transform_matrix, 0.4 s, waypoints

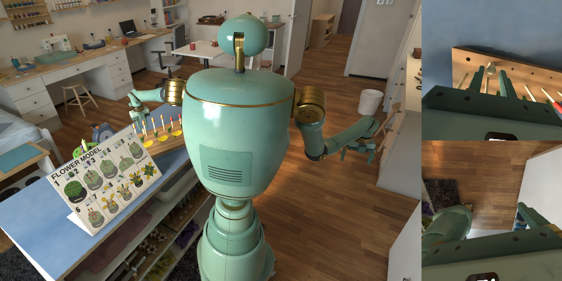R 350 -558 43, 0 -1 -100, 0 -100 1, 110. L 359 656 77, 0 0 -100, 76 -65 0, 33. Base. Camera -783 -187 876, 78 27 -57, 29 -95 -5
right matrix: 1.000 -0.005 0.002 0.350 -0.005 -1.000 -0.011 -0.558 0.002 0.011 -1.000 0.043; gripper: 0.110
left matrix: 0.649 0.761 0.002 0.359 0.761 -0.649 -0.002 0.656 0.000 0.002 -1.000 0.077; gripper: 0.033
base: 0.000 0.000 0.000

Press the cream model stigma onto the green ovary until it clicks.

left matrix: 0.653 0.757 0.001 0.360 0.757 -0.653 -0.002 0.656 -0.001 0.002 -1.000 0.060
